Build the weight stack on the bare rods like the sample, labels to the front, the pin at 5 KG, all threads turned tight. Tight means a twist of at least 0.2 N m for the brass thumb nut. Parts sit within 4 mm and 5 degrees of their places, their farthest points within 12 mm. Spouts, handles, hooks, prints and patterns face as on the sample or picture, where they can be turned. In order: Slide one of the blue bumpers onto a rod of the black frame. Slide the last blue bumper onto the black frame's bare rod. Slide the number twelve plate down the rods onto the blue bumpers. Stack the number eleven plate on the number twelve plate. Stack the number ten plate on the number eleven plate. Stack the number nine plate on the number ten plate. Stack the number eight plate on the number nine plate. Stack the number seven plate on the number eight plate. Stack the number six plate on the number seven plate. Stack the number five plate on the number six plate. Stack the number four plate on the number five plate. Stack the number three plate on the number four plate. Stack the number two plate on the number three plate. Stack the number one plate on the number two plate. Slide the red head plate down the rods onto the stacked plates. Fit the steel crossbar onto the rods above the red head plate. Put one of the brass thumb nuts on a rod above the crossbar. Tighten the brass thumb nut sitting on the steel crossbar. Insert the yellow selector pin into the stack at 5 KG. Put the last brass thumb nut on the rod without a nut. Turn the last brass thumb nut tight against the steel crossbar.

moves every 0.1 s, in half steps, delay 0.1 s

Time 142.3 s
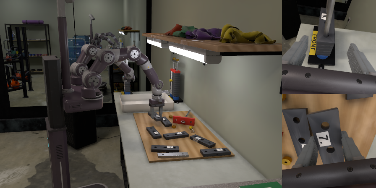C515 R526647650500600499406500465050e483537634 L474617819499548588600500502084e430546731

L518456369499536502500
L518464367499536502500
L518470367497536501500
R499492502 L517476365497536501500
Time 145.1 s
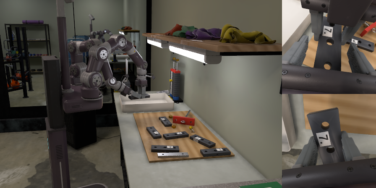C515 R501621686500600501539501408050e462521648 L494618683579551533539499408084e418529680

R497492501497500501500 L499498497
hold
hold
hold
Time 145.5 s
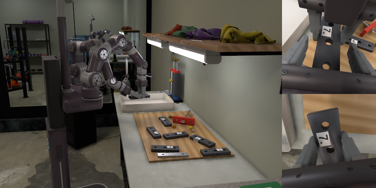C515 R501621686500600500539500408050e462521649 L494618683579551533539499408084e418529680

L500498500499500502482
L503498503499500502460
L501498503497500501460
R496492500 L500498500498500499490
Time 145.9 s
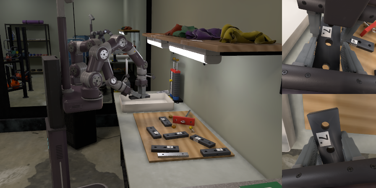C515 R501621686500600500539500408050e462521649 L495618683579552533539499408050e418529680

L500498500500500500490
R494492500502500501500 L500498500500500500490
hold
hold
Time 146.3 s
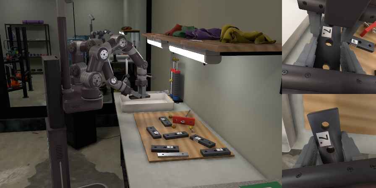C515 R501621687500600500540500408050e462521649 L495618683579552533539499408050e418529680

R494498500500500500520 L500498500
hold
R496498499
hold
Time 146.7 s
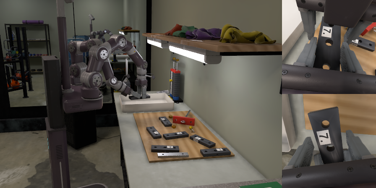C515 R501620687500600500540500408070e462521648 L495619683578553533539499408050e419529680

hold
R496498499
R498494499
R506476502
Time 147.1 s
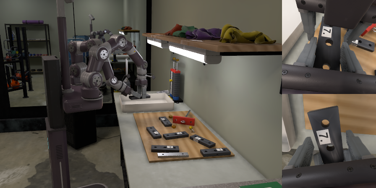C515 R501620687500600500540500408070e462521648 L495619683578553533539499408050e419529680

R515458506500504500500
R526446506500524500500
R533446503500548500500 L496492499
R534474496500574500500 L496492500
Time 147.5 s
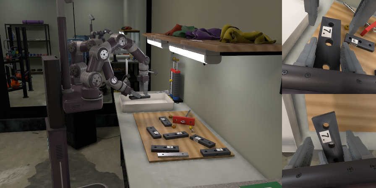C515 R507610688500600500523500403070e462519647 L495619683578553533539499408050e419529680

R528504490500592500500 L493490502
R526520484498602499500 L488480508501496496500
R524522484499604497500 L483468521502492494500
R524522484499604497500e511510500 L487454559504486495500e489468522
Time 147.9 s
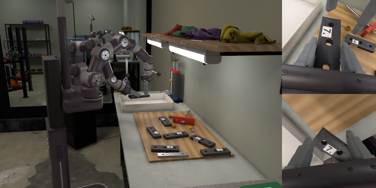C515 R513613685500600500453500412070e467522647 L493616686578552535542499409050e417527681

R524522484498604499500 L496438597505478493500
R526524484500604500500 L500432620506472491500
R526524482501604498500 L498432629507468492500
R524520482499604497500 L494432629509468493500
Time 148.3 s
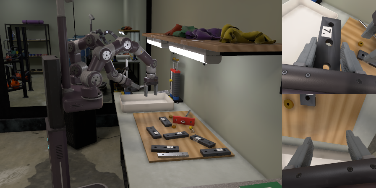C515 R519618682500600500405500470070e471525646 L493604709571549550558500418050e414519690

R523520479498604499500 L490430627507468492500
R521522478500606500500 L486432628507468494500
R523520479501606498500 L483432629506466496500
R523520479499604497500 L479432627506466496500
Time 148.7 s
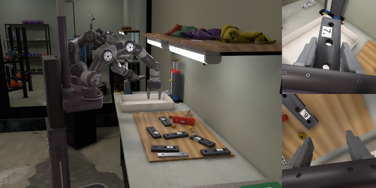C515 R525623678500600500411500545070e476529646 L490592737559545567575502434050e410514698

R524522477498604499500 L478432627506464496500
R522522477500604500500 L474432625505464498500
R524522477501604498500 L472432624505464498500
R522520477501604498500 L468432623503464497500
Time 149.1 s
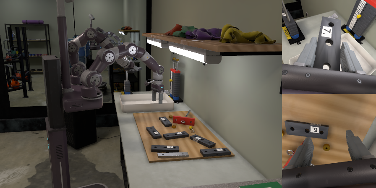C515 R531628673500600500468500595070e480534644 L485579764539544581589502455050e410510704

R522520477500604500500 L467432620503464499500
R523520475498604499500 L467430620502464501500
R523522475499604497500 L468430619500464500500
R521522474501604498500 L470430619499464497500
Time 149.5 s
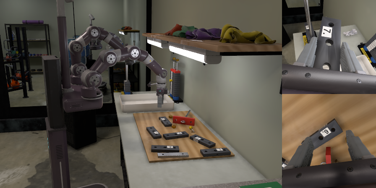C515 R536633669500600499543501590070e484538642 L479567790516546587598503480050e414508712

R521522474501604498500 L471430617499464497500
R521522474501602498500 L476428615499466497500
R519526473498596499500 L479430617497468497500
R514546480500572500500 L482444620499476497500
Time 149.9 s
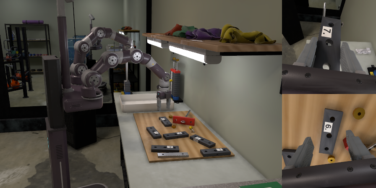C515 R541639664500600499593500537070e488543640 L473554816494551586600501506050e422511725

R508564486501542498500 L485460625501486496500
R501562492501518498500 L485478625503494497500
R497546497 L484488616504498500500
R497524497 L487494587
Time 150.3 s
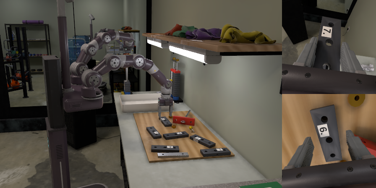C515 R542651662500600500598500518070e491552640 L470551842489552584599500513050e429523743

L493492555
R498498495 L497488523
R498498495500500500500 L497486503
hold
